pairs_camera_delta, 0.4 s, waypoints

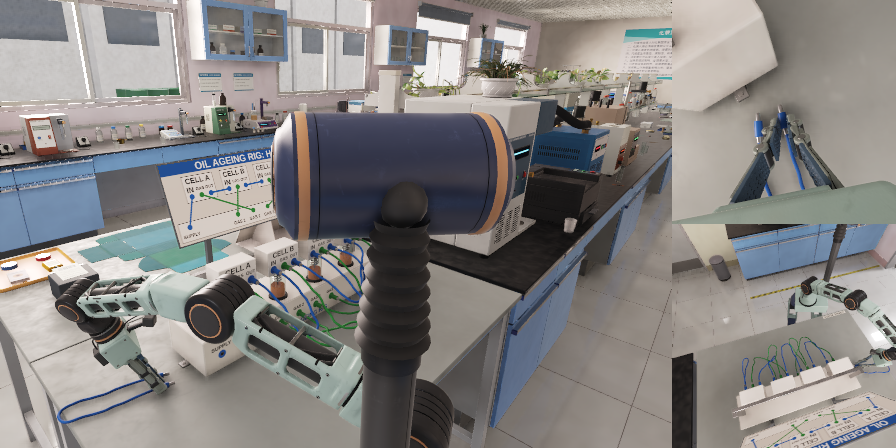R -423 375 1002, 33 79 52, 54 30 -79, 12. Base. Camera 727, 2 -94 -34

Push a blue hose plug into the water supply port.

position x=+2 y=-21 z=-10 rotation rx=+0.0 ry=-2.8 rz=-0.8 grip=-12 | base forward=+0 left=+0 turn_left=+0.0
